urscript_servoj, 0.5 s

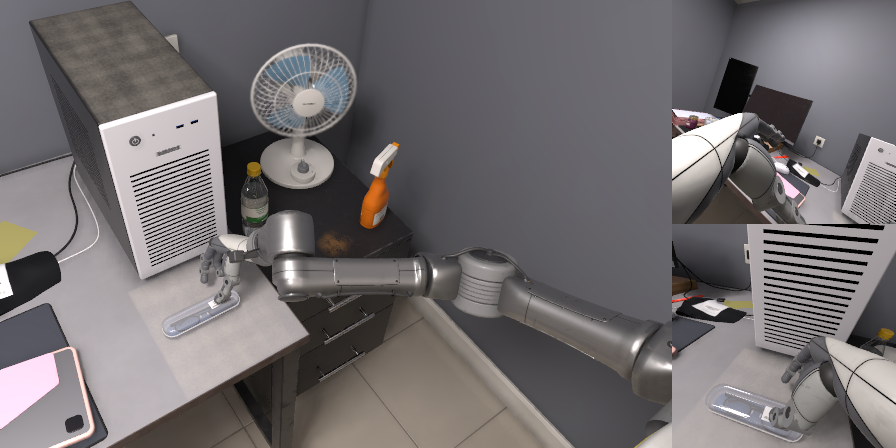R joints 67 11 -56 71 37 -63 80, 766 156 42, -4 46 -89, 100 -3 -6, 24, tips 14 22 134, 16 79 135, 7 47 79, -11 43 71. L joints 170 62 115 144 -62 -77 -117, 408 431 289, 82 -38 -43, -54 -77 -34, 104, tips 9 10 133, 25 -112 135, 7 -113 135, -11 -113 131. Torso joints 558. Camera 158 397 913, 52 -45 -73, -58 -81 9
servoj([1.1766, 0.1869, -0.9760, 1.2371, 0.6511, -1.1024, 1.4036]) # right
rq_move(195) # right
set_thumb([0.014, 0.022, 0.134]) # right
set_index([0.016, 0.079, 0.135]) # right
set_middle([0.007, 0.047, 0.079]) # right
set_ring([-0.011, 0.043, 0.071]) # right
servoj([2.9617, 1.0841, 2.0133, 2.5129, -1.0887, -1.3396, -2.0473]) # left
rq_move(0) # left
set_thumb([0.009, 0.010, 0.133]) # left
set_index([0.025, -0.112, 0.135]) # left
set_middle([0.007, -0.113, 0.135]) # left
set_ring([-0.011, -0.113, 0.131]) # left
set_torso([0.558])

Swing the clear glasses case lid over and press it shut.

servoj([1.1761, 0.2271, -0.9427, 1.3262, 0.6539, -1.1533, 1.4170]) # right
rq_move(197) # right
set_thumb([0.014, 0.023, 0.134]) # right
servoj([2.9650, 1.0796, 2.0095, 2.5157, -1.0904, -1.3402, -2.0454]) # left
